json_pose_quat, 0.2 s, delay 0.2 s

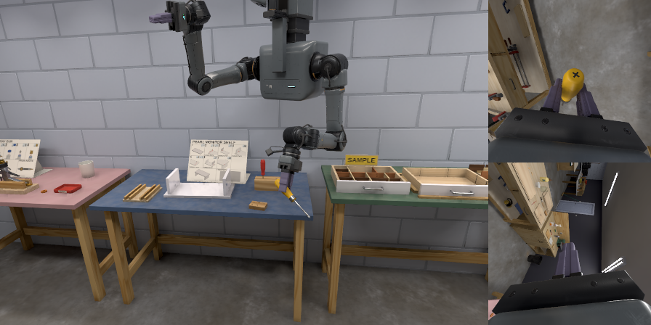R 697 -113 914, 98 -2 -19, 19 27 94, 0. L 479 280 305, 43 8 -90, -89 -13 -43, 30. Base. Camera 1312 814 748, -71 -63 -32, -65 76 -4
{"right": {"position": [0.697, -0.113, 0.914], "rotation": [0.510, 0.471, 0.612, 0.379], "gripper": 0.000}, "left": {"position": [0.479, 0.280, 0.305], "rotation": [0.173, -0.738, 0.638, -0.139], "gripper": 0.030}, "base": [0.000, 0.000, 0.000]}

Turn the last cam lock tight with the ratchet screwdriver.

{"right": {"position": [0.697, -0.112, 0.914]}, "left": {"position": [0.479, 0.281, 0.305], "rotation": [0.173, -0.737, 0.638, -0.139], "gripper": 0.000}, "base": [0.006, 0.024, -0.168]}
